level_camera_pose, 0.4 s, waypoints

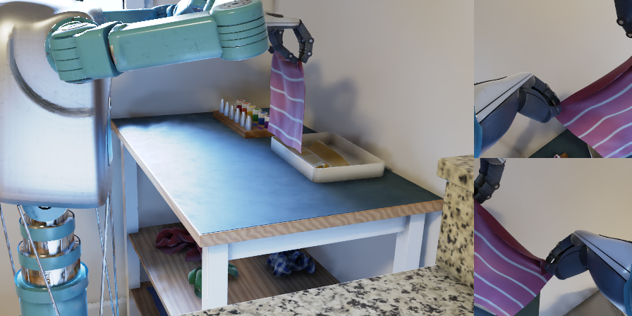R 145 206 1394, 45 88 12, 85 -47 23, 0, tips 16 42 123, 21 57 124, 4 58 125. L 99 206 1577, 44 88 17, -82 47 -33, 1, tips 16 -42 122, 21 -56 124, 5 -58 124. Base. Camera 508, 1 31 95, 100 -2 0
R536551598545588512585453523000t500500500i500500500m500500500 L525552644544588517418547467001t500500500i500500500m500500500 B500500500

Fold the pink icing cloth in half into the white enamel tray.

R536551598545589512586453522000t500503498i500497499m500499500 L525551644543588517418547468000t500498499i500502499
